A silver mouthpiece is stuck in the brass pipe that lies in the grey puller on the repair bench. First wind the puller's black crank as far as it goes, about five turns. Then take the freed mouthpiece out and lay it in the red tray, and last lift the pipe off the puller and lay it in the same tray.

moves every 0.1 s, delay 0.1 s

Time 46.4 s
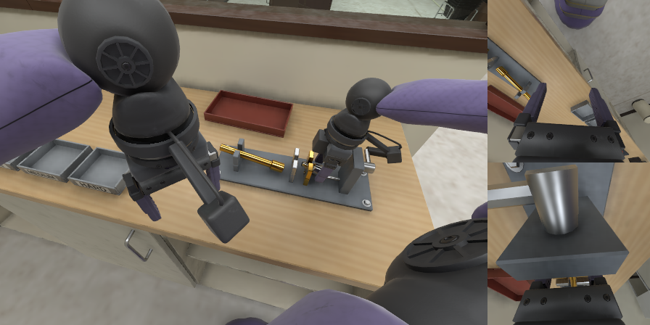C550 R546597326485599503480499402044e588530285 L486560286500600500415500448068e440530260

hold
R500499498500500500460
R500499498500500500460
R500499498500500500460
R500499498500500500468
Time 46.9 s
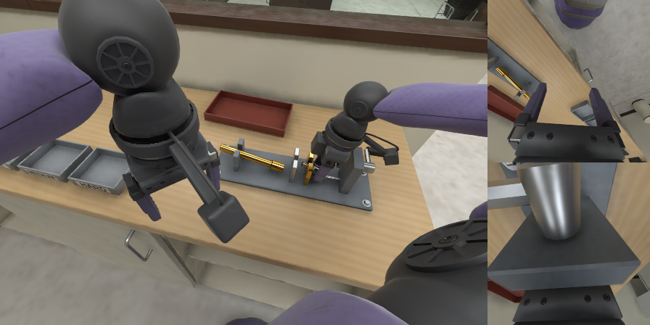C550 R546597326485599502480499402026e588531286 L486560286500600500415500448068e440530260

hold
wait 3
R500490498
R500481498
R500475499
R499471500501499500500
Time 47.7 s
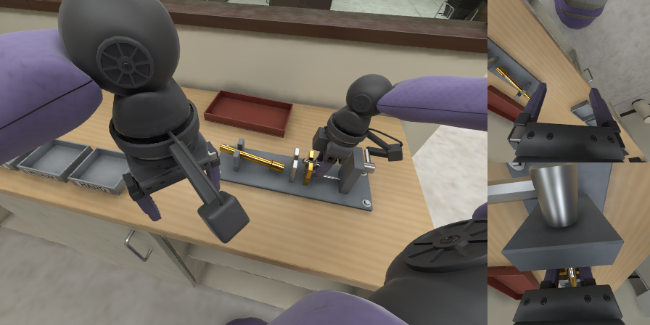C550 R546593326485599502480499402025e589528285 L486560286500600500415500448068e440530260

R495473509502496498500
R491479519504492496500
R489491528506489495500
R487501534507488494500
R484505535508488493500
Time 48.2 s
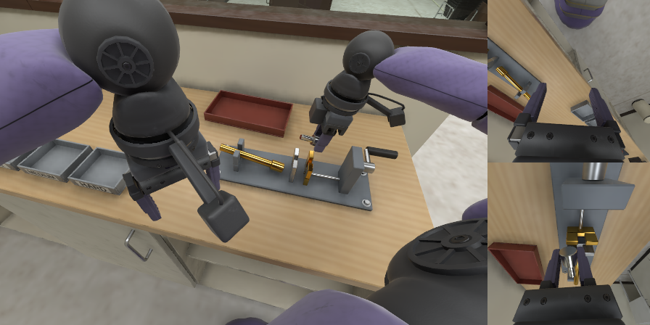C550 R542582335489599506491505401025e585539290 L486560286500600500415500448068e440530260

R483505535508487492500
R483504534508486492500
R483504534508486493500
R484504535508486493500
R484504536508486493500
